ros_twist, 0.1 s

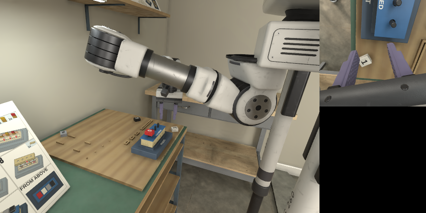R 523 -222 117, -1 1 -100, 94 33 0, 48. Base. Camera 276 495 450, 35 -87 -36, -92 -39 5

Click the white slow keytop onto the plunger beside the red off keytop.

twist: {linear: {x: -0.027, y: -0.186, z: -0.094}, angular: {x: -0.08, y: 0.02, z: 0.60}}
gripper: {position: 0.048}
cmd_vel: {linear: {x: 0.000, y: 0.000}, angular: {z: 0.00}}
